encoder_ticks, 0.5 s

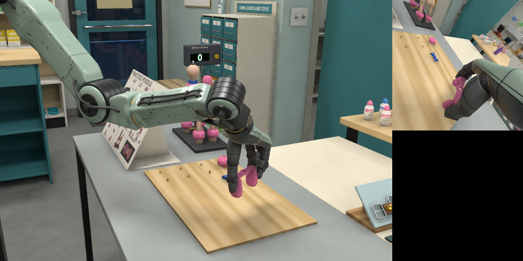R joints 47 40 65 37 -97 -76, 596 -379 900, 0 -1 -100, 81 58 0, 87, tips 20 2 149, 31 109 150, 8 108 150, -13 50 70. Torso joints 653. Camera 206 -1209 1327, 29 90 -32, 95 -30 0
2587,2503,2783,2466,943,1183,87,20,2,149,31,109,150,8,108,150,-13,50,70,653

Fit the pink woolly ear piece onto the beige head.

2461,2414,3051,2438,898,1433,72,20,14,150,30,102,150,8,101,149,-14,51,67,653
